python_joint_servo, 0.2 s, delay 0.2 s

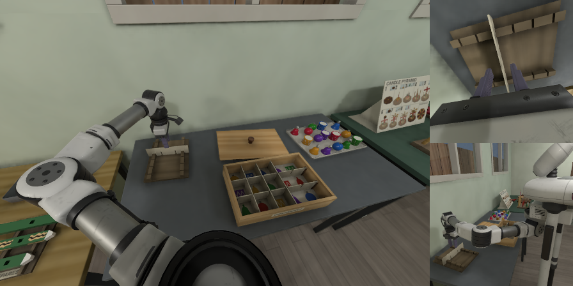R joints -73 98 90 87 83 91 64, 733 277 98, -1 1 -100, -98 -21 1, 37. Torso joints 627. Base. Camera 252 6 582, 71 5 -70, 8 -100 0
arm.servo_j([-1.273, 1.708, 1.577, 1.524, 1.440, 1.587, 1.110])
arm.gripper.move(0.037)
torso.move(0.627)
base.move(0.000, 0.000, 0.000)

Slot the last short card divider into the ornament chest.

arm.servo_j([-1.282, 1.658, 1.626, 1.529, 1.488, 1.535, 1.117])
arm.gripper.move(0.014)
